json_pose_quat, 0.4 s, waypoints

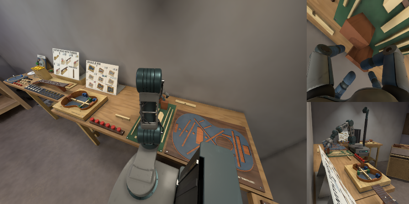R 164 -605 107, 0 -53 -85, 100 -1 0, 102, tips 0 -61 157, 21 0 125, 0 60 158, -21 0 124. Base. Head -69 43. Camera -31 85 694, 26 -68 -68, -94 -35 0
{"arm": {"position": [0.164, -0.605, 0.107], "rotation": [0.193, 0.682, 0.678, -0.194], "gripper": 0.102, "thumb": [0.000, -0.061, 0.157], "index": [0.021, 0.000, 0.125], "middle": [0.000, 0.060, 0.158], "ring": [-0.021, 0.000, 0.124]}, "base": [0.000, 0.000, 0.000], "head": [-1.210, 0.752]}

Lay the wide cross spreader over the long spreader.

{"arm": {"position": [0.162, -0.605, 0.167], "rotation": [0.188, 0.686, 0.676, -0.193], "gripper": 0.101, "thumb": [0.000, -0.060, 0.157], "ring": [-0.021, 0.000, 0.125]}, "head": [-1.209, 0.752]}
